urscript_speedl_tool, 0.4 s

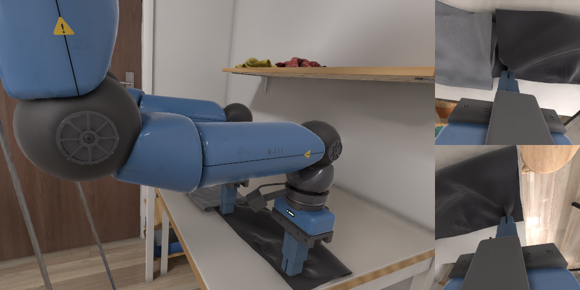R 160 309 383, 0 100 0, 42 0 -91, 2. L 50 309 576, 0 100 0, 43 0 -91, 3. Base. Camera 336, 2 25 97, 100 -8 0

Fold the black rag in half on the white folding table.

speedl(in_tool([-0.020, 0.001, 0.010, 0.00, 0.00, 0.00]), a=5) # right
rq_move(255) # right
speedl(in_tool([-0.024, -0.001, 0.009, 0.00, 0.00, 0.00]), a=5) # left
rq_move(255) # left
set_base([0.000, 0.000, 0.000])
